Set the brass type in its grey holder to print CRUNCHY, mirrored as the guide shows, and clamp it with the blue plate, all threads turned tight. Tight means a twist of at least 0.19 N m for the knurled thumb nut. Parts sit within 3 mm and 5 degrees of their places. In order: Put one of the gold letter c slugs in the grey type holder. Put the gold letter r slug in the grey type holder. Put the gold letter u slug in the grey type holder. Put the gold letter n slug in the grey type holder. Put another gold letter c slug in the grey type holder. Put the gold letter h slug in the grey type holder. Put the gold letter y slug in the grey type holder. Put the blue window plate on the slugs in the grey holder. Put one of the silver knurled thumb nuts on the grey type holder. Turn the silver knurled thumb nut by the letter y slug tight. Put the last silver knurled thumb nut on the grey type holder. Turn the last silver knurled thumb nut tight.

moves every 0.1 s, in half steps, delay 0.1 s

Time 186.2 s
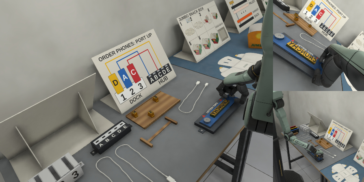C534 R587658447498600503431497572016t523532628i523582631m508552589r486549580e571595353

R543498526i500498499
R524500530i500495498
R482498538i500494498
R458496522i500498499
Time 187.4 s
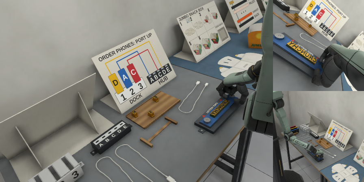C534 R586658447498600503431497572016t523531628i523581631m508552589r486549580e571595353

R544500529
R524500530i500495499
R483498536500502500500i501495499
R458496522i500499500
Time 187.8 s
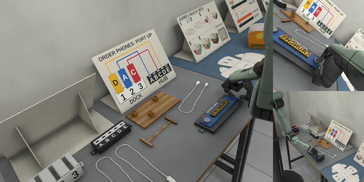C534 R594658452498600502431497572018t522531629i523583631m508552589r486549580e576591360

R461498490
R466500473
R456502471
R472502470t506503498
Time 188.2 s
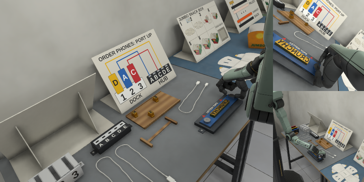C534 R588657453498600503431497573019t518529630i523581630m508552589r486549580e572593358

R511504463t503504498
R540504477
R539502510t499500500
R536498527
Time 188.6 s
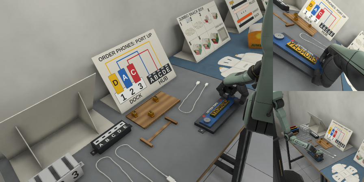C534 R588658447498600503431497573016t524532628i523581630m508552589r486549580e571595353

R545500527
R524500528i500495499
R482498538
R458496524
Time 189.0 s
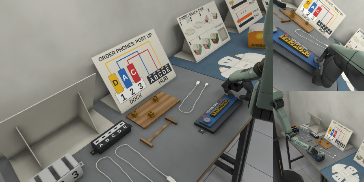C534 R594658453498600502431497573017t522531628i523582631m508552589r486549580e576591360

R461498490
R466500473i500501500
R456502471
R474502470t505504499
